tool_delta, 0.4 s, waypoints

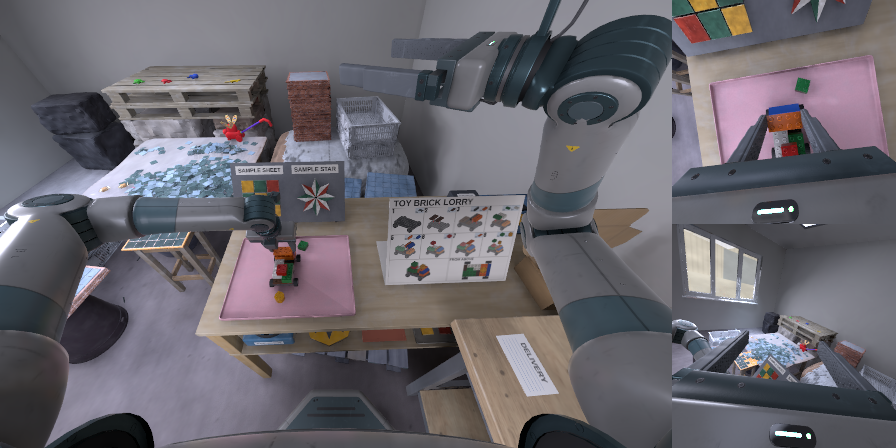R 61 82 417, -76 7 64, 64 -9 77, 128. L -179 609 453, -1 95 32, 100 0 2, 63. Head 0 47. Camera 712, 0 74 68, 100 0 0

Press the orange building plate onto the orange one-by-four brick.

L497500508500500500490
